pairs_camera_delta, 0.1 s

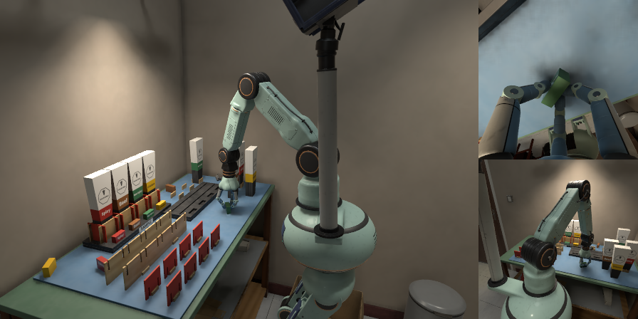R -48 219 1519, -1 96 29, 98 -4 18, 17, tips 0 -22 146, 10 10 144, -10 9 143. Base. Camera 693, 1 -96 -29

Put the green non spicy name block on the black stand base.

position x=+0 y=+0 z=+0 grip=-16 thumb thumb_x=+0 thumb_y=+14 thumb_z=-6 index index_x=-8 index_y=-9 index_z=-5 middle middle_x=+8 middle_y=-8 middle_z=-5 | base forward=+0 left=+0 turn_left=+0.0
